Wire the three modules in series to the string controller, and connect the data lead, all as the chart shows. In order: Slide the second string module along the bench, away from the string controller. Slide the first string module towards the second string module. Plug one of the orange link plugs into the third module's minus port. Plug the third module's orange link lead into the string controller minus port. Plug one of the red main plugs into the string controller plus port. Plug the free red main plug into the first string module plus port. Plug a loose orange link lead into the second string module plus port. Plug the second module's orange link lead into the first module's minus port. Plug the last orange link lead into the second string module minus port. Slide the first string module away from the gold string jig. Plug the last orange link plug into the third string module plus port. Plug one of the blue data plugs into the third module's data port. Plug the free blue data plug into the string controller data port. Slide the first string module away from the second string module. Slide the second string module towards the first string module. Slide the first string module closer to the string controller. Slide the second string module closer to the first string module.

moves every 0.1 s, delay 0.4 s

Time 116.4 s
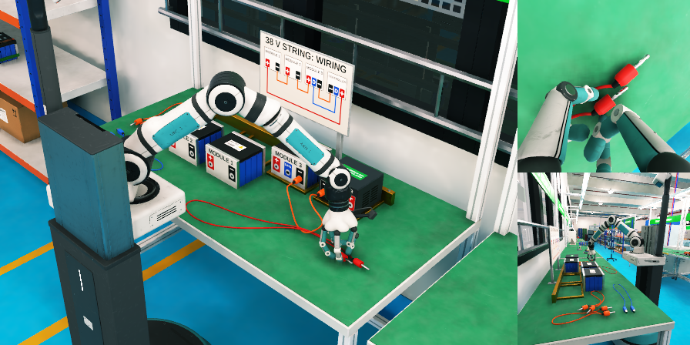C534 R565849664510597477421494439036t500475646i480507593m515521646r484522647l474492608e480723682

Rt500511502m496494501r505493500
Rt500511501m493490496r508489495
Rt500514498m492488494r509488493
Rt500518493m491487492r509487492
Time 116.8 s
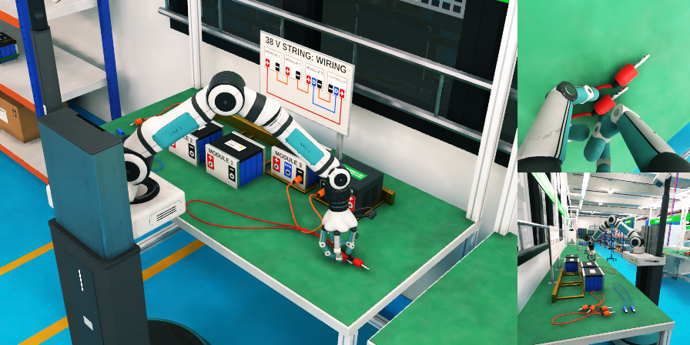C534 R565849664510597477421494439036t500475646i480507593m515521646r484522647l474492608e480723682

Rt500520492m491487491r509487491
Rt500520491m491487491r508486491
hold
Rt500520490m494487491r506486491
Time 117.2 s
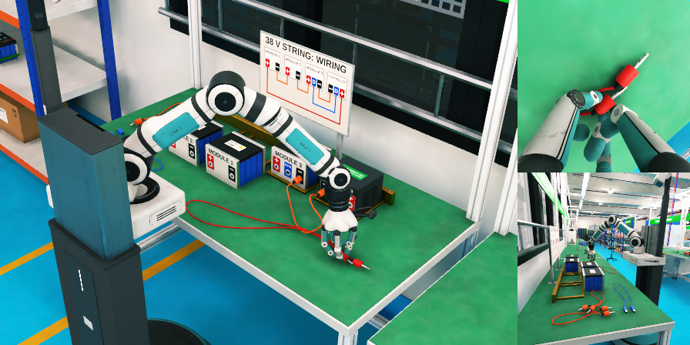C534 R566848664510597477421494439018t500483649i480507593m510514645r491514645l474492608e480723682

Rm495487492
hold
hold
R498488499499499501500
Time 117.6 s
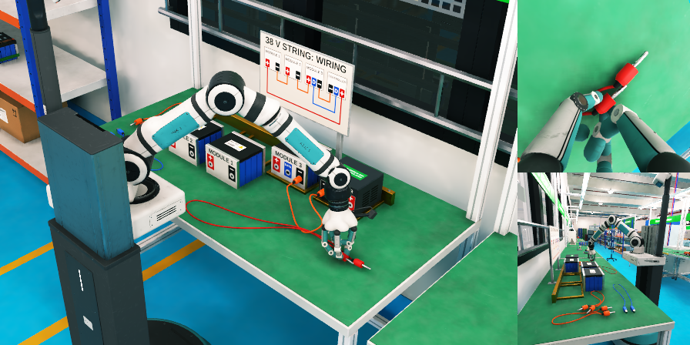C534 R566848664510597477421494439016t500484650i480507593m508514644r492514644l474492608e480723682

R498475501499497500500
R498471510500487499500
R495477519501476500500
R495485524501470500500
